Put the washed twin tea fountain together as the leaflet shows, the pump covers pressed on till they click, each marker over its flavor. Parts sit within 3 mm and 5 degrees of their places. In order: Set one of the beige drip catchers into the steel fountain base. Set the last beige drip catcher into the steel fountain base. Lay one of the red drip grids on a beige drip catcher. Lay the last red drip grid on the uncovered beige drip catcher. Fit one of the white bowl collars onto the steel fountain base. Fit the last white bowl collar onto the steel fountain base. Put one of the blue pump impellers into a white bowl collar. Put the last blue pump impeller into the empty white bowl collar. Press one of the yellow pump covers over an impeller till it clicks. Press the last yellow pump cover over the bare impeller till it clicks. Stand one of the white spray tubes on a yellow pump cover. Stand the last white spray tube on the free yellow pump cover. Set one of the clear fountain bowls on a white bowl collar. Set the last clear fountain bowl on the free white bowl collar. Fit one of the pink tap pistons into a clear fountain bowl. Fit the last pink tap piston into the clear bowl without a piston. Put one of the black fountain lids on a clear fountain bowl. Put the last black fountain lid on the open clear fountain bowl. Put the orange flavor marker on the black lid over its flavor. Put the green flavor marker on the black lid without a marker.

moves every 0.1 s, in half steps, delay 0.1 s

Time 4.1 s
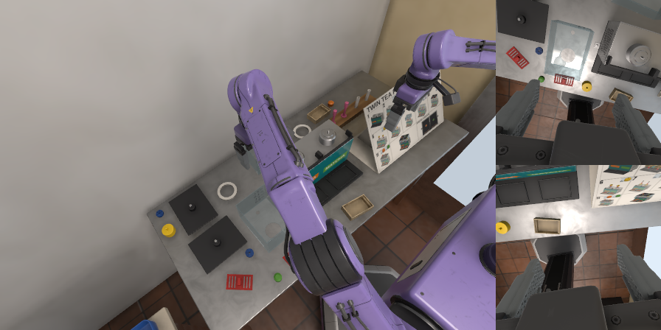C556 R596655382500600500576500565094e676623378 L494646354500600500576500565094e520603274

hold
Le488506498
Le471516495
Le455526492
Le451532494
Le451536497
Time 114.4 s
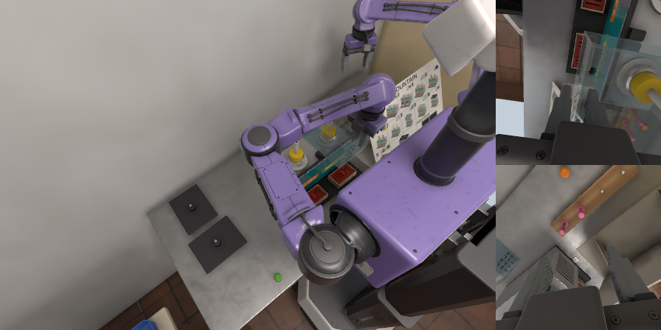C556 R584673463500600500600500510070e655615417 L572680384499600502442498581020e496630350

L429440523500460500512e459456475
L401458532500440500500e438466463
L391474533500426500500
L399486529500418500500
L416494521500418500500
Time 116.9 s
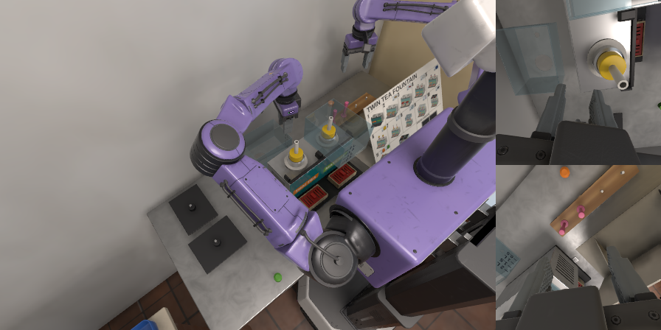C556 R584673463500600500600500510070e655615417 L513674399499600499533499406032e476600327

L460518509500418500500e505490496
L459520511500418500500e504494501
L458522513501418498500e504496501
L455526513503418499500e506494502
L452528514502418501500e507498504
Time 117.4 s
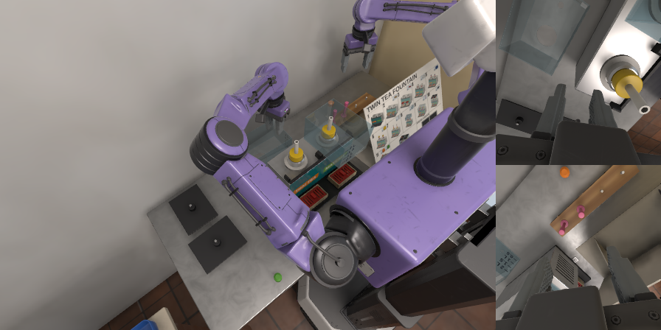C556 R584673463500600500600500510070e655615417 L504678401500600499583499444032e478598326

L448532516502418501500
L444536518502418501500
L438544521502418501500
L429554527502418501500
L424564534500424500500e502544530
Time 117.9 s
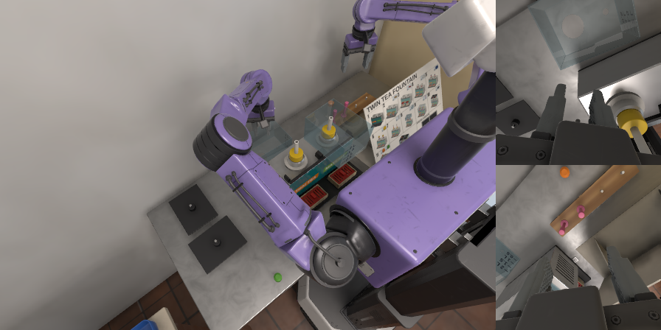C556 R584673463500600500600500510070e655615417 L493686405500600500600500503032e479598329

L424570538500434500500e498562535
L433566535500450500500e501562534
L453552526502468501500e502548526
L474532517502484501500
hold
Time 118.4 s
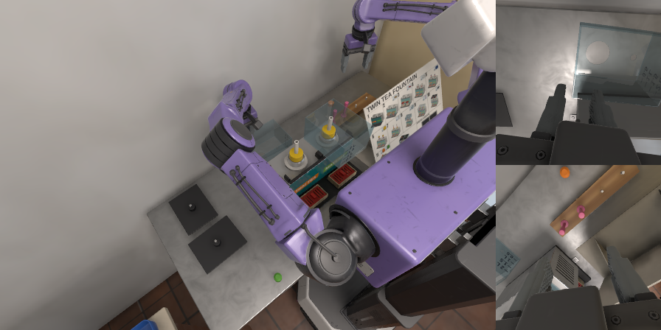C556 R584673463500600500600500510070e655615417 L478700412500600499588500548032e480610336

hold
L500500500
hold
hold
L498516499500498500500
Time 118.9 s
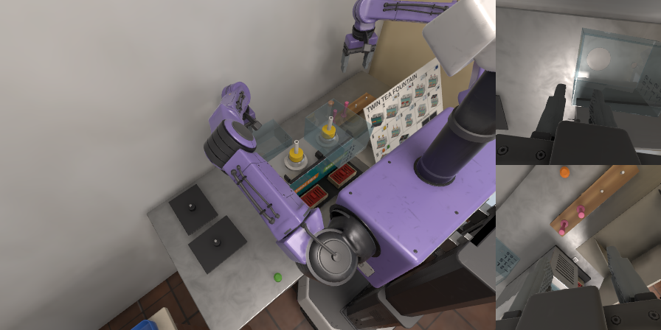C556 R584673463500600500600500510070e655615417 L477701413500600500586500550032e480611337

L497536498500496500500
L497568498
L496588499501496498500
L497596501
L498592499
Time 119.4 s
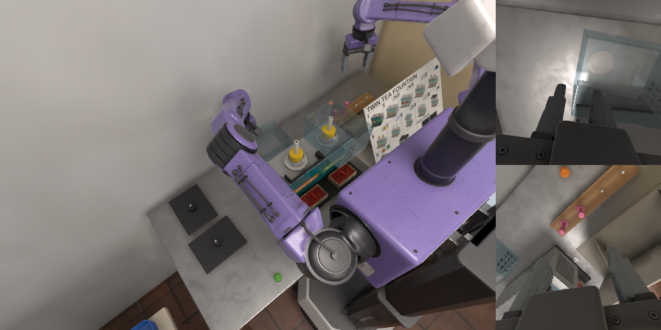C556 R584673463500600500600500510070e655615417 L476711413500600500585500552032e480617339

L500576500
L500562500
L500542500
L500528500
L498514499
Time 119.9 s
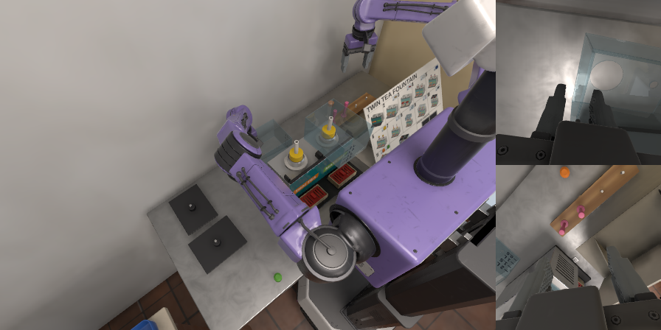C556 R584673463500600500600500510070e655615417 L476727413501600500585499553032e482628342

hold
hold
L500500500500500500468
hold
hold
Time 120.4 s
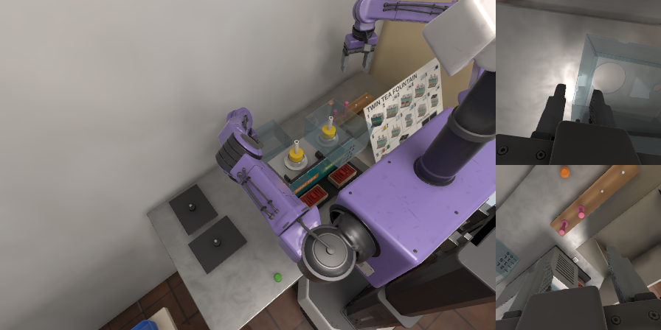C556 R584673463500600500600500510070e655615417 L476729413500600500585500553030e482629342

hold
hold
hold
R494514494500504500468 L501482498e491488492
R489532491500510500500 L501458498e488472489
R481560482500526500500 L502422501e486446481
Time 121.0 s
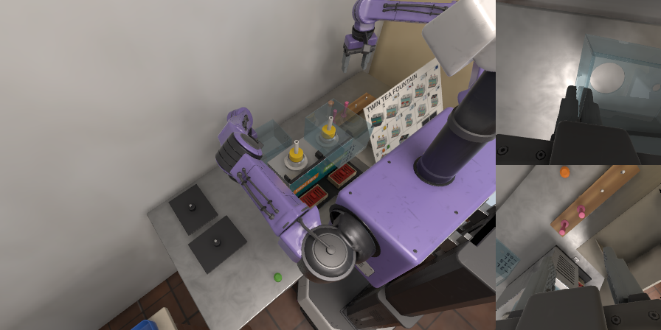C556 R584674462500600500600500509046e655615417 L476728412500600500585500553007e482629342

R474578478500542500500 L499388502e488426478
R471586476498558499500 L502360501e490414472
R471584478500568500500 L502340501501502498500e493408467
R471580483500572500500 L502330501501510498500e496412463
R471580485502572501500 L500328500501522498500e498422463
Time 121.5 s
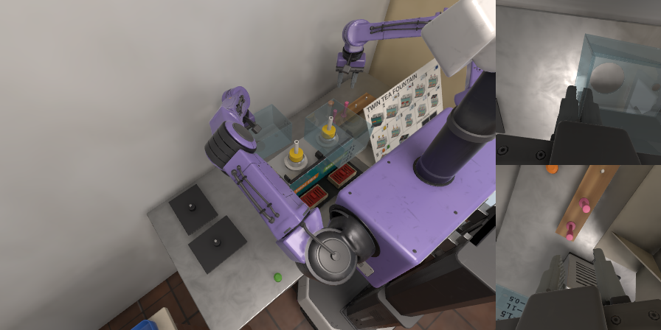C556 R579689459501600499597499477038e650617419 L476706413500600500585501552007e480614337

R473584487502562501500 L502328497501540498500e498432463
R477584487502548501500 L504332498501556498500e499444466
R482568491502528501500 L506344494501572498500e498454467
R490548493502514501500 L508362491501580498500e497464472
L516378484501584498500e496470471
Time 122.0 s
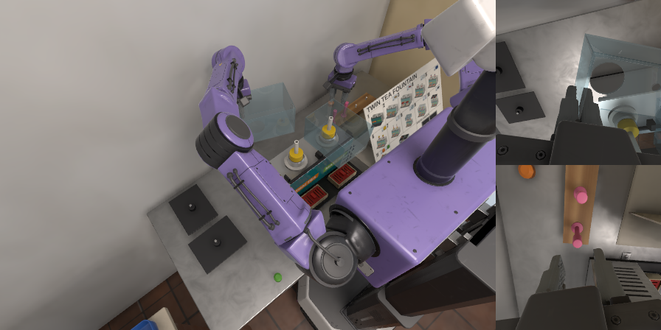C556 R573708456500600500578500438038e643619422 L476667412500600500599501516007e480599330

L526392476501584498500
R501500498 L544410467501584498500
L565434457501584498500
L595468448501584498500e483480460
L618500447498580499500
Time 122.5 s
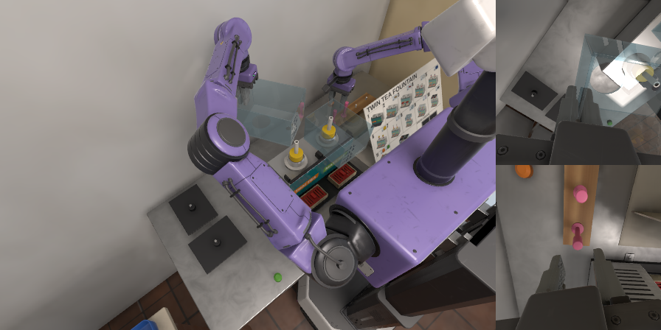C556 R572710455500600500577500437038e642620423 L485647406499600501588501453007e479592323

L636528452498568499500
L637542462497552498500
L614550473498536496500
L583554484498522496500e504514522
R500500500500502500500 L544572491e493526524
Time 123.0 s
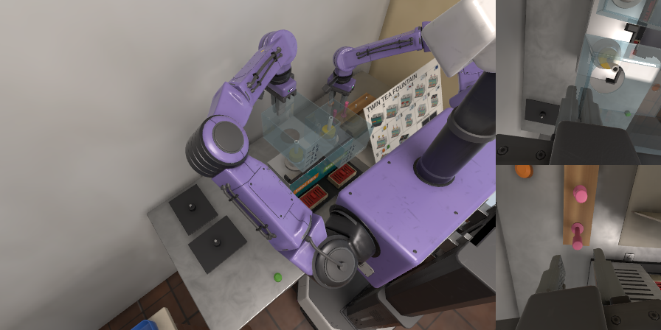C556 R572710455500600500577500437038e642621423 L510653398498600501562502422007e479590319

L519588493e488536525
L503582495
L501560498
L501530498
hold
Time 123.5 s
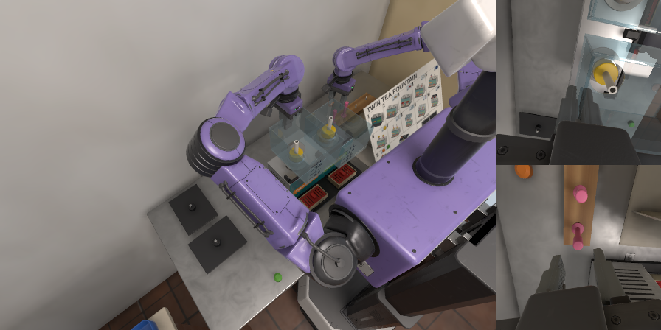C556 R572710455500600500577500436038e642620423 L515670397499600501559501419007e477595323

hold
hold
L500496500497500498500
hold
hold
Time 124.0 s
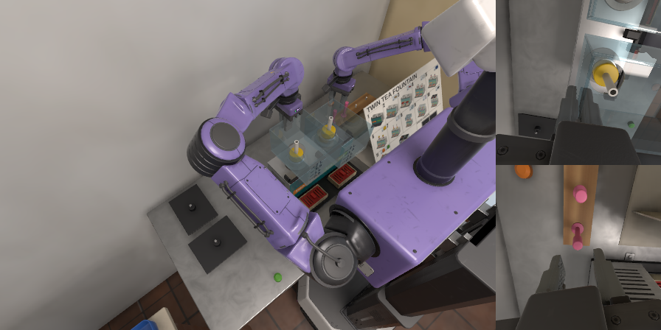C556 R572710455500600500577500436038e642620423 L515671397500600501558501419007e477596324

hold
hold
hold
L501498496
hold
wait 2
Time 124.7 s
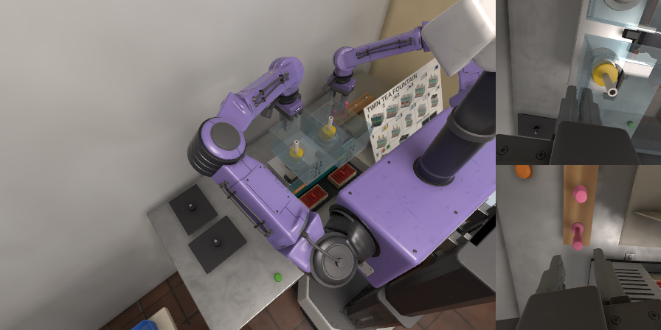C556 R572710455500600500577500436038e642620423 L515671396500600500558500419007e477596324

R500514500 L500508500497500498500
R501530503 L500522500495500497500
R501550503e488524507 L500544500
R501560503500498500500e486528507 L500560500
R499558502e483528508 L498566499
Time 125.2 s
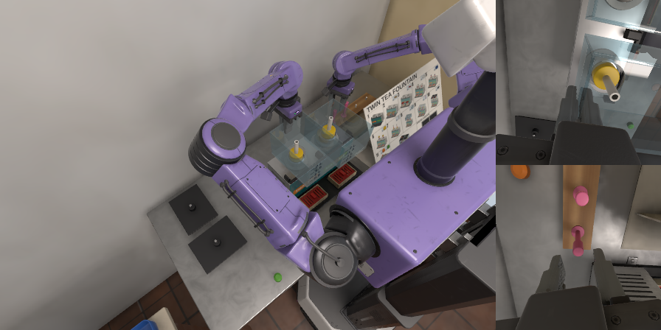C556 R572716456500600500577500436038e640622423 L515676397501600499558499419007e477598325

R500550500e484522506 L498560499
R500534500e491514503 L499542497
R501522498e493512503 L502528497
R501510498 L501512498
hold
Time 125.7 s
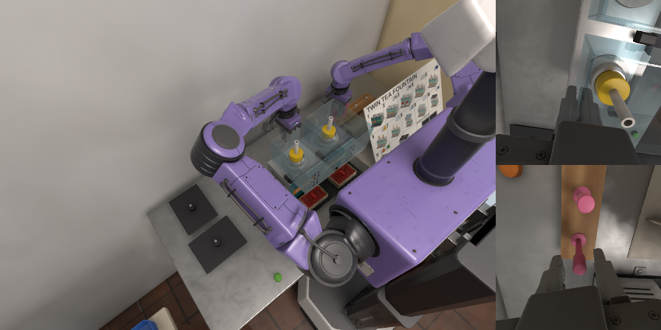C556 R572725456500600500577500437038e637627425 L515687397501600499558499419007e476603328

hold
R500500500500500500473
hold
hold
R500502500
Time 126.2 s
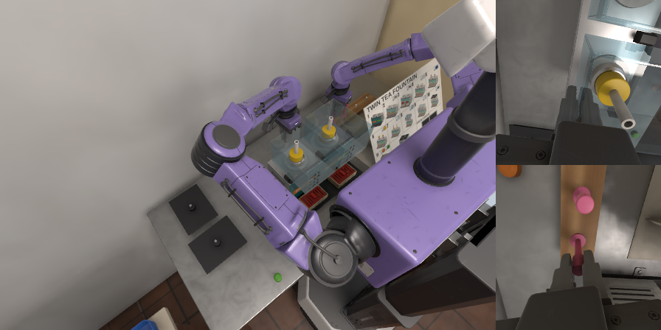C556 R572725456500600500577500437015e637627425 L515687397501600499558499419007e476603328

hold
R500502500500500500496
hold
hold
L500498500
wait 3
R500484500 L500500500500500500510
R500462500 L500500500500500500507
R500432500
R501408498500498500500e527464489
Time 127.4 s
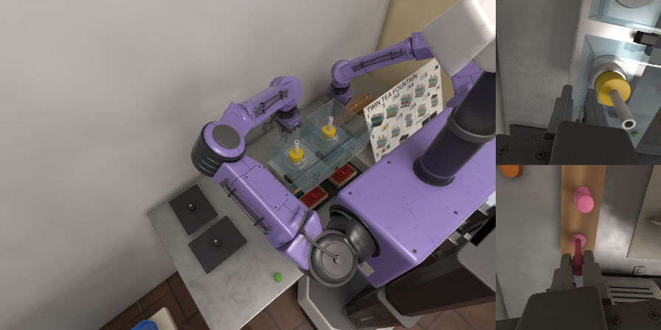C556 R572723456500600500577500437015e638626424 L515687397501600499558499419014e476603328

R501380496500492500500e532456485
R498358492498486499500e537454481 L501496498500500500506
R498344484498480499500e533450479 L501482498
R498342474498476499500e530450477 L501462498
R498344463498468499500e528452476 L498436499
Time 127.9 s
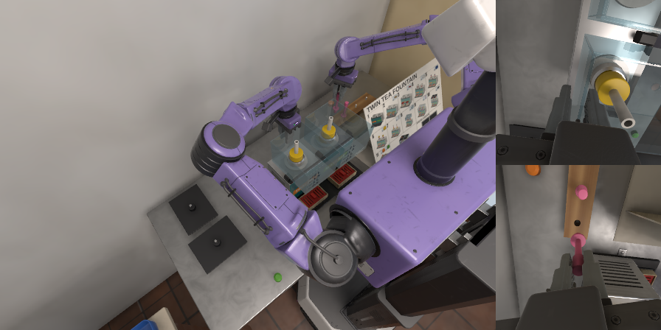C556 R572697455500600500582501442015e645617421 L515686397501600499558499419020e476603328

R497346450498460499500e524454475 L495422497
R495352436498452499500e518456476 L476428479
R490360421499446497500e513456477 L451450455500500500540
R481376403499438497500 L418470428500500500540
R471390385499434497500 L393486409500500500538e434500391
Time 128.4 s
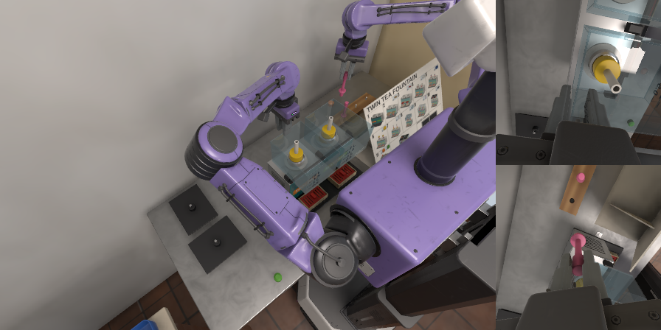C556 R572667446499600500594501465015e651607416 L513673395501600499558499419020e474597321

R462414371498432499500 L380506398e430518378
R455434362498432499500 L378526394e433534373
R447458356498434499500 L385550399501500503500e442548379
R439474353498440499500 L392568406e452558388
R431492355497446501500 L409578417e463562405
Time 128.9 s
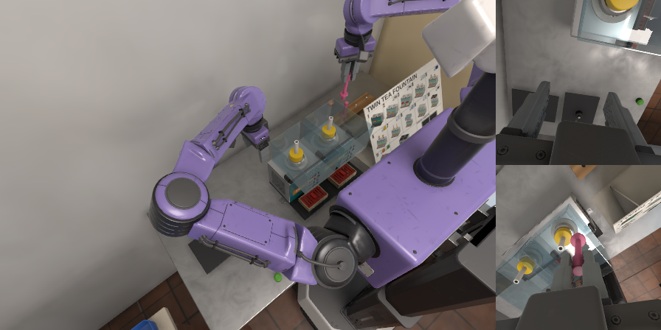C556 R564646417500600501598500518015e647597412 L487674373501600500559500419070e460601295

R427502354497454501500 L427578429
R423512357499460502500e399462493 L450564449
R422518358499468502500e387464485 L469546467
R425524368499476502500e385472481 L487524484
R430526381497482501500e390478474
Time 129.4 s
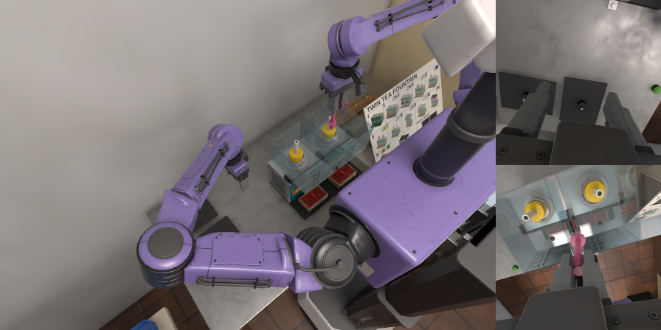C556 R550645388501600501588499548015e628588410 L473688359500600500559500419070e454612279

R444530407e411490479
R462540434497494501500
R480572465
R493604486499498502500e461534519
R499622497e463546526
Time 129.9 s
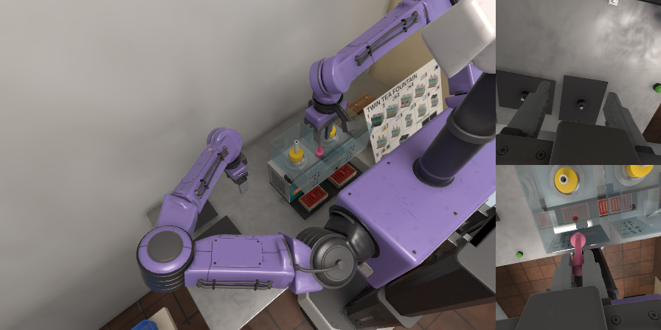C556 R537654366501600500582499557015e609586406 L471690358500600500559500419070e454613279

R500618500e464546524
R498590499e472536517
R499560497
R501530498
hold
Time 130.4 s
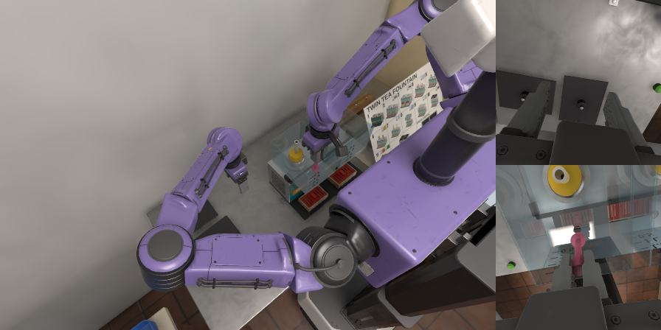C556 R536676366500600500582500558015e602594411 L471690358500600500559500419070e454613279

hold
R500500500
hold
hold
hold
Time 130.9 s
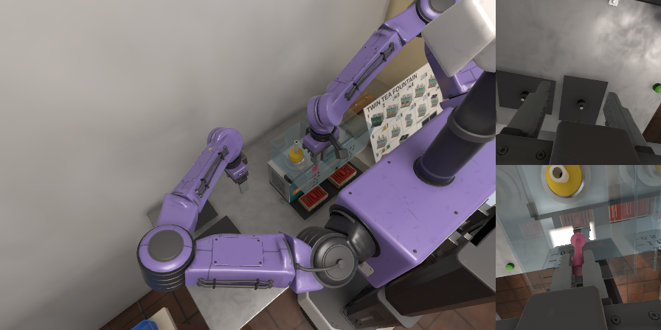C556 R537678366500600500582500558015e602595411 L472690358500600500559500419070e454613279

R499506502
R499514502
R499530502
R499540502
R500546500e486524510
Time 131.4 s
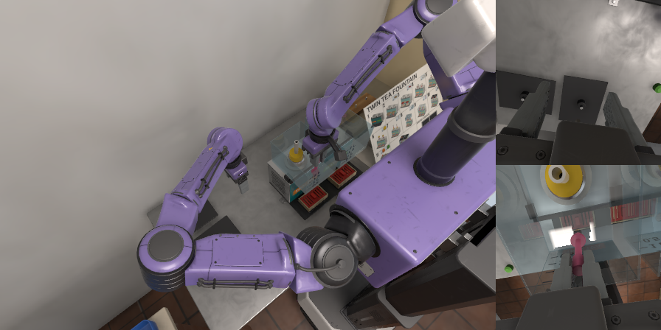C556 R536681366500600500582500558015e601595411 L472690358500600500559500419070e454613279

R502540501
R501530498
R500518500
R500510500
hold
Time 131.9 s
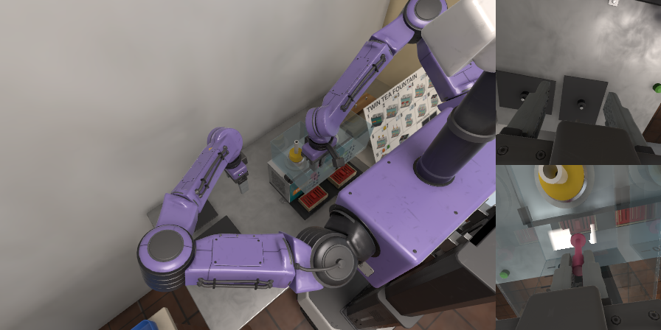C556 R536688366500600500582500558015e598599412 L472690358500600500559500419070e454613279

hold
hold
R500500500500500500510
R500500500500500500508
hold
hold
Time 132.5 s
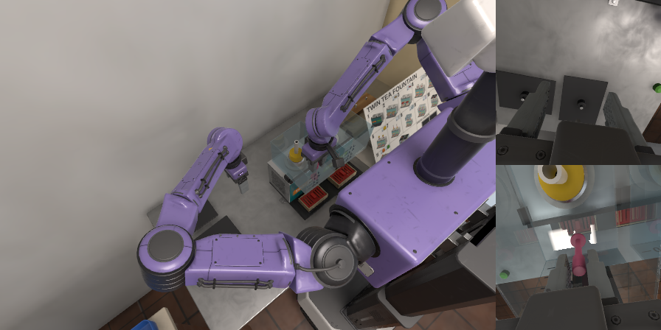C556 R536689366500600500582500558023e598599412 L472690358500600500559500419070e454613279

R500496500500500500507
R500480500
R500458500
R500430500e528472495
R504414505e536468493
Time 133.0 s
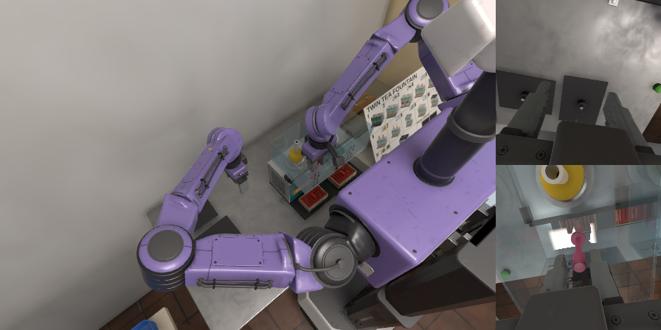C556 R536687366500600500582500558030e599598412 L472690358500600500559500419070e454613279

R512420522e549476502
R524436550500502500508e565484510
R540452587498508499500e591498522
R555458619498512499500e613510525
R566466636500520500500e624520523
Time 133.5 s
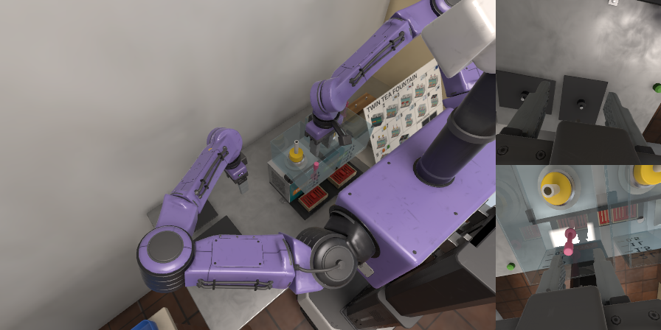C556 R539670374500600500582500557038e611593413 L471690358500600500559500419070e454613279

R571476642500526500500e621528516
R573486643501534498500e611532510
R573496646501540498500e602534503
R573508646501548498500e590536498
R573518646501556498500e580538496
